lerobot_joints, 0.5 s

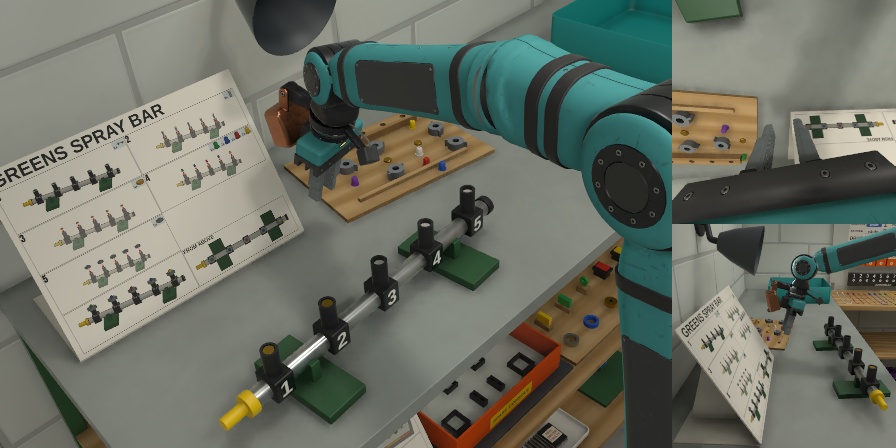R joints -2 6 101 7 58 -25, 764 51 105, 25 11 -96, -40 91 1, 27. Base. Camera -133 447 782, 72 -33 -61, -49 -87 -10
{"j1.pos": -2.2, "j2.pos": 6.3, "j3.pos": 101.3, "j4.pos": 7.1, "j5.pos": 57.9, "j6.pos": -24.6, "grip.pos": 24, "forward.pos": 0.0, "left.pos": 0.0, "turn_left.pos": 0.0}

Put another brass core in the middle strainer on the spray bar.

{"j1.pos": 3.1, "j2.pos": 17.7, "j3.pos": 91.4, "j4.pos": 9.8, "j5.pos": 52.5, "j6.pos": -28.4, "grip.pos": 24, "forward.pos": -0.1, "left.pos": 0.1, "turn_left.pos": 0.0}
